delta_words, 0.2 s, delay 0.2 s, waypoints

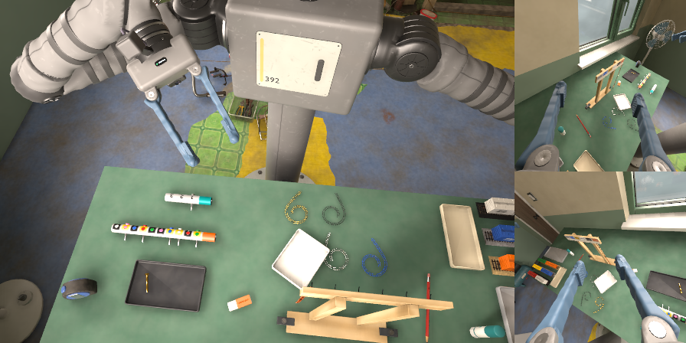R -74 428 276, 49 53 -69, -87 25 -42, 58. L 499 427 174, -77 44 -47, -52 0 86, 124. Camera 911, 0 88 47, 100 0 0

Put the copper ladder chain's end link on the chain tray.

R right 61 down 62 near 72 tipnear 2 cw 5 tipleft 6 close 26 L right 0 tipaway 0
